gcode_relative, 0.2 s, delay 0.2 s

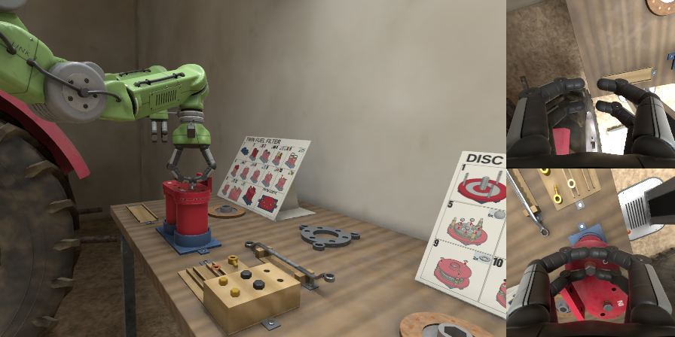R 470 -32 963, -5 -13 -99, -93 35 0, 0, tips 19 -8 130, 18 5 130, -18 14 130, -18 -15 131. L 529 458 1032, 0 0 -100, -24 -97 0, 15, tips 19 15 131, 18 -16 131, -18 -15 131, -18 16 131. Base. Camera 195 -734 1109, 54 83 -14, 84 -54 2

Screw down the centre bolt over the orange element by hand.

T1 G91 G1 X-3.4 Y6.5 Z-0.6 A-0.1 B-0.1 C-25.6 S0.3
T2 G91 G1 X0.0 Y0.0 Z0.0 A0.0 B0.0 C0.0 S15.1
